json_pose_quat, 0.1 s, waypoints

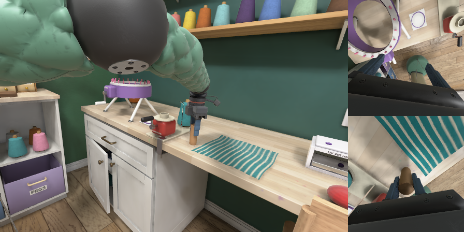R 903 60 59, 0 0 -100, 0 -100 0, 31. L 620 427 339, 0 0 -100, 0 -100 0, 110. Camera 600 -573 313, 30 92 -26, 95 -29 6
{"right": {"position": [0.903, 0.060, 0.059], "rotation": [0.000, 1.000, 0.000, -0.001], "gripper": 0.031}, "left": {"position": [0.620, 0.427, 0.339], "rotation": [0.001, 1.000, 0.000, -0.001], "gripper": 0.110}}

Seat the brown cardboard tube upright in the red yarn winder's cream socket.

{"right": {"position": [0.903, 0.060, 0.067], "rotation": [0.001, 1.000, 0.000, -0.001], "gripper": 0.029}, "left": {"rotation": [0.000, 1.000, 0.000, -0.001]}}
